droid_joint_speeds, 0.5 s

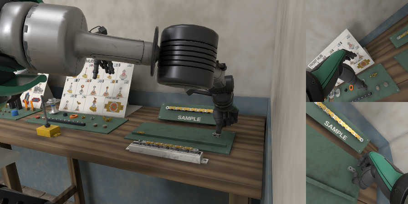R joints 70 67 -84 72 81 -35 8, 580 -464 24, -1 0 -100, 100 1 -1, 8, tips 18 31 106, 18 63 108, 6 44 74, -10 40 66, -22 39 60. L joints 58 3 -34 88 12 -100 34, 589 24 223, 0 0 -100, -100 0 0, 96, tips 15 12 123, 21 -106 124, 4 -106 125, -13 -107 122, -28 -104 102. Torso joints 284. Base. Camera -210 -598 370, 86 43 -28, 43 -90 -6

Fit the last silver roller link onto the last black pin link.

[-0.07, -0.04, -0.01, -0.02, 0.00, 0.09, -0.02, 0.92, 0.000, 0.000, 0.000, 0.000, 0.000, 0.000, 0.000, 0.000, 0.000, 0.000, 0.000, 0.000, 0.000, 0.000, 0.000, 0.00, 0.00, 0.00, 0.00, 0.00, 0.00, 0.00, 0.00, 0.000, 0.000, 0.000, 0.000, 0.000, 0.000, 0.000, 0.000, 0.000, 0.000, 0.000, 0.000, 0.000, 0.000, 0.000, 0.000, 0.000, 0.000, 0.000]
